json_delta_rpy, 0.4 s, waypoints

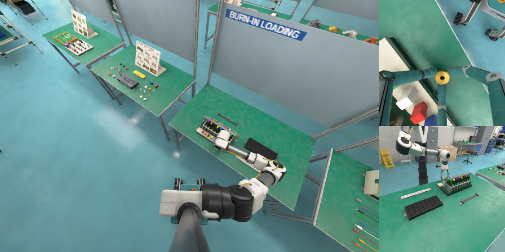R 435 -242 27, 0 0 -100, 13 99 0, 19, tips 0 -15 199, 14 8 199, -14 9 199. Base. Camera 41 -7 1197, 47 2 -88, 3 -100 0

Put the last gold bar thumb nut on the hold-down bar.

{"arm": {"position": {"x": 1.0, "y": -0.3, "z": 162.9}, "grip": 0.02, "thumb": {"thumb_x": 0.0, "thumb_y": 14.6, "thumb_z": -5.0}, "index": {"index_x": -19.9, "index_y": -12.4, "index_z": -8.3}, "middle": {"middle_x": 20.0, "middle_y": -11.4, "middle_z": -8.3}}, "base": {"forward": -0.1, "left": 0.0, "turn_left": 0.0}}
